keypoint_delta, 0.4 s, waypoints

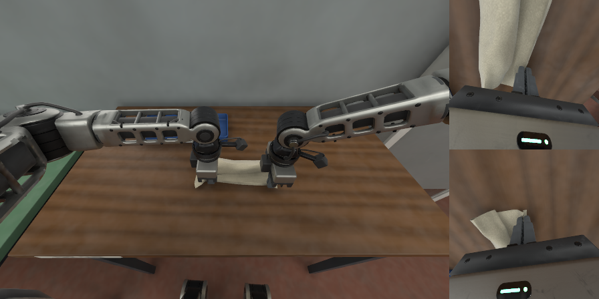R 138 431 249, 0 100 0, -2 0 -100, 2. L -41 431 262, 0 100 0, -1 0 -100, 2. Base. Head 3 49. Camera 1308, 0 75 66, 100 0 0

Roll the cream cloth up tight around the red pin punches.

R500466544501500506501500497 L501466537501499496501499505 B500500500
